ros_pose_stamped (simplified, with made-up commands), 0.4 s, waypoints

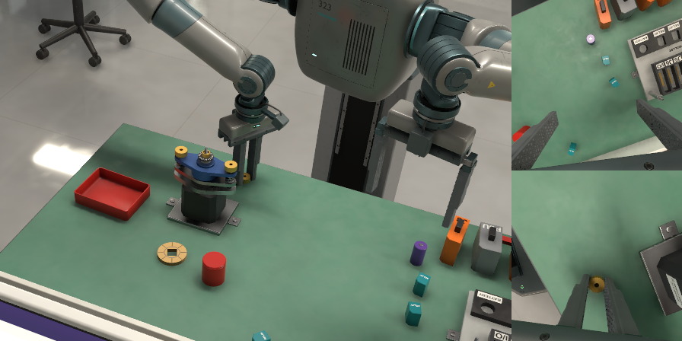R 439 -42 17, 0 -1 -100, 94 -34 0, 24. L 582 371 265, 0 0 -100, 0 100 0, 128. Camera 1545 634 1051, -68 -40 -62, -56 83 8
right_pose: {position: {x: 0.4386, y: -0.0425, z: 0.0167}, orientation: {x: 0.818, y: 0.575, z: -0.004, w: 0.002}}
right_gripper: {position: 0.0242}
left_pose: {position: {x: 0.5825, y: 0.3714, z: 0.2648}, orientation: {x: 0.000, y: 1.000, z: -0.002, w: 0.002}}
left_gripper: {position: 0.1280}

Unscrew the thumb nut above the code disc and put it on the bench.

right_pose: {position: {x: 0.4381, y: -0.0423, z: 0.0151}, orientation: {x: 0.818, y: 0.575, z: -0.001, w: 0.000}}
right_gripper: {position: 0.0422}
left_pose: {position: {x: 0.5821, y: 0.3715, z: 0.2649}, orientation: {x: 0.000, y: 1.000, z: -0.001, w: 0.002}}
